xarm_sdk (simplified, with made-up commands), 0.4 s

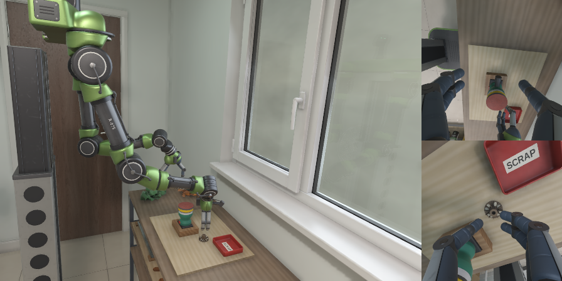R 555 -177 856, 0 0 -100, -37 -93 0, 29, tips 0 -24 145, 12 23 147, -12 23 147. L 473 67 1006, 0 0 -100, 100 -1 0, 95, tips 0 57 145, 12 -55 147, -12 -56 147. Base. Camera 19 -1214 1526, 45 87 -22, 89 -45 6
right.set_servo_cartesian([555.3, -177.0, 856.4, -179.9, -0.1, -21.8])
right.set_gripper_position(197)
right.move_thumb(0.0, -23.7, 145.3)
right.move_index(11.5, 22.6, 146.7)
right.move_middle(-11.5, 22.9, 146.5)
left.set_servo_cartesian([472.6, 67.1, 1005.8, 179.9, 0.0, 89.1])
left.set_gripper_position(640)
left.move_thumb(0.0, 56.7, 145.2)
left.move_index(11.5, -55.1, 146.9)
left.move_middle(-11.5, -55.8, 146.9)
base.move(0.0, 0.0, 0.0)

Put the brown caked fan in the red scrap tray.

right.set_servo_cartesian([554.9, -178.0, 821.9, -179.9, -0.1, -21.8])
right.set_gripper_position(196)
right.move_thumb(0.0, -23.5, 145.0)
right.move_index(11.5, 22.5, 146.8)
right.move_middle(-11.5, 22.8, 146.6)
left.set_servo_cartesian([472.6, 67.2, 1005.7, 179.9, 0.0, 89.1])
left.set_gripper_position(644)
left.move_thumb(0.0, 57.3, 145.0)
left.move_index(11.5, -54.9, 146.7)
left.move_middle(-11.5, -56.6, 146.7)
base.move(0.0, 0.1, 0.0)
